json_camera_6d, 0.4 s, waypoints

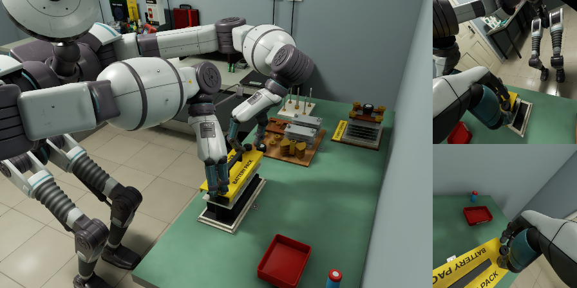R 1 94 838, 6 83 55, 8 55 -83, 31, tips 21 32 154, 34 84 155, 9 84 154. L 94 -2 976, 6 85 53, 94 -23 26, 31, tips 22 -32 153, 34 -84 155, 9 -84 154. Base. Camera 674, -5 -84 -54
{"right": {"position": [0.001, 0.094, 0.838], "rotation": [0.995, -0.090, 0.032, 0.076, 0.549, -0.832], "gripper": 0.031, "thumb": [0.021, 0.032, 0.154], "index": [0.034, 0.084, 0.155], "middle": [0.009, 0.084, 0.154]}, "left": {"position": [0.094, -0.002, 0.976], "rotation": [-0.337, -0.479, 0.810, 0.940, -0.226, 0.257], "gripper": 0.031, "thumb": [0.022, -0.032, 0.153], "index": [0.034, -0.084, 0.155], "middle": [0.009, -0.084, 0.154]}, "base": [0.000, 0.000, 0.000]}

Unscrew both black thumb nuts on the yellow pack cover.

{"right": {"position": [0.002, 0.096, 0.838], "rotation": [0.804, 0.287, -0.520, -0.592, 0.463, -0.660], "gripper": 0.025, "thumb": [0.021, 0.037, 0.154], "index": [0.033, 0.080, 0.155], "middle": [0.009, 0.081, 0.154]}, "left": {"position": [0.093, 0.001, 0.977], "rotation": [0.351, -0.522, 0.777, 0.935, 0.152, -0.321], "gripper": 0.027, "thumb": [0.022, -0.036, 0.153], "index": [0.034, -0.081, 0.155], "middle": [0.009, -0.080, 0.154]}, "base": [0.000, 0.000, 0.000]}
